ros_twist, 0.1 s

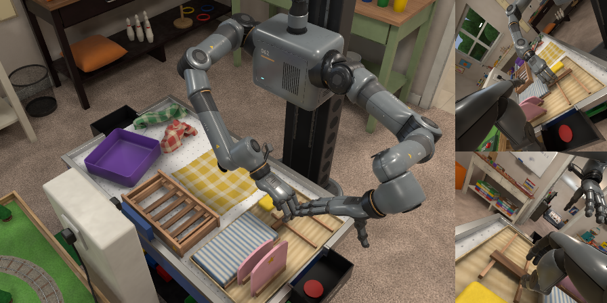R 451 292 57, -1 20 -98, 2 98 20, 30, tips 17 24 124, 26 70 125, 6 71 125, -15 70 121. L 507 491 198, 20 0 -98, -16 99 -3, 96, tips 16 26 116, 33 -140 100, 6 -153 101, -22 -147 95. Base. Camera 1115 751 1070, -50 -52 -69, -70 72 -4

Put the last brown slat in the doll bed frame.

right_twist: {linear: {x: -0.067, y: 0.005, z: -0.012}, angular: {x: -0.50, y: 0.03, z: -0.03}}
right_gripper: {position: 0.031}
right_thumb: {thumb_x: 0.000, thumb_y: 0.000, thumb_z: 0.000}
right_index: {index_x: 0.000, index_y: 0.000, index_z: 0.000}
right_middle: {middle_x: 0.000, middle_y: 0.000, middle_z: 0.000}
right_ring: {ring_x: 0.000, ring_y: 0.000, ring_z: 0.000}
left_twist: {linear: {x: 0.000, y: 0.000, z: 0.000}, angular: {x: 0.00, y: 0.00, z: 0.00}}
left_gripper: {position: 0.096}
left_thumb: {thumb_x: 0.000, thumb_y: 0.000, thumb_z: 0.000}
left_index: {index_x: 0.000, index_y: 0.000, index_z: 0.000}
left_middle: {middle_x: 0.000, middle_y: 0.000, middle_z: 0.000}
left_ring: {ring_x: 0.000, ring_y: 0.000, ring_z: 0.000}
cmd_vel: {linear: {x: 0.000, y: 0.000}, angular: {z: 0.00}}
